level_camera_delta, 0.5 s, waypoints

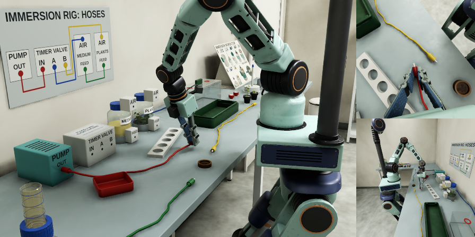R 45 453 1238, 27 92 27, 70 0 -71, 13. Base. Camera 495, 0 29 96, 100 1 0

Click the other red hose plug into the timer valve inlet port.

R420357515500493500487 B500500500
